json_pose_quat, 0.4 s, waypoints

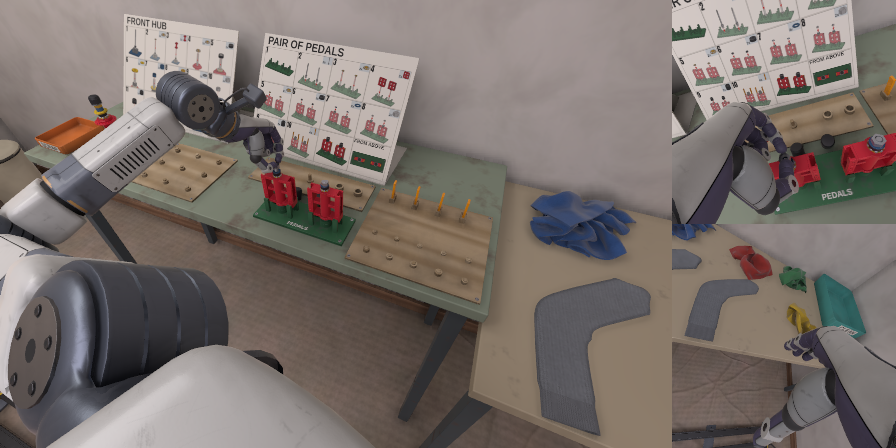R 425 -440 254, 0 0 -100, 100 0 0, 96, tips 15 -12 123, 21 106 124, 4 106 125, -13 107 122, -28 104 102. L 396 558 124, 17 -30 -94, -83 -55 2, 2, tips 18 -34 106, 19 -57 108, 6 -45 65, -10 -41 58, -22 -42 52. Base. Head 47 46. Camera 104 60 535, 47 51 -72, 74 -68 0
{"right": {"position": [0.425, -0.440, 0.254], "rotation": [0.000, 0.707, 0.707, 0.000], "gripper": 0.096, "thumb": [0.015, -0.012, 0.123], "index": [0.021, 0.106, 0.124], "middle": [0.004, 0.106, 0.125], "ring": [-0.013, 0.107, 0.122], "little": [-0.028, 0.104, 0.102]}, "left": {"position": [0.396, 0.558, 0.124], "rotation": [0.094, 0.868, -0.464, 0.150], "gripper": 0.002, "thumb": [0.018, -0.034, 0.106], "index": [0.019, -0.057, 0.108], "middle": [0.006, -0.045, 0.065], "ring": [-0.010, -0.041, 0.058], "little": [-0.022, -0.042, 0.052]}, "base": [0.000, 0.000, 0.000], "head": [0.828, 0.800]}

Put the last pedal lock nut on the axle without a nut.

{"left": {"position": [0.396, 0.558, 0.118], "rotation": [0.093, 0.869, -0.464, 0.148], "gripper": 0.000, "thumb": [0.018, -0.036, 0.105], "index": [0.019, -0.054, 0.106], "middle": [0.006, -0.044, 0.066], "little": [-0.021, -0.041, 0.053]}}
